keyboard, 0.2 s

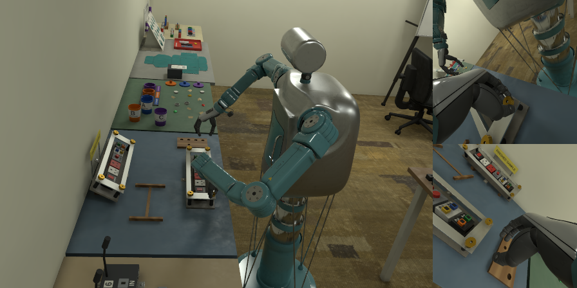R 26 901 1708, 0 100 0, -100 0 -7, 38, tips 15 20 124, 24 73 126, 7 73 126. L 73 953 1286, 0 100 0, -37 0 -93, 17, tips 14 -29 124, 21 -61 125, 4 -60 125. Base. Camera 1023, 4 49 87, 100 -9 0

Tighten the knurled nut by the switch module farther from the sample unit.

L> q1 z2 thumb 1 9 2 index 1 -7 2 middle 0 -3 1
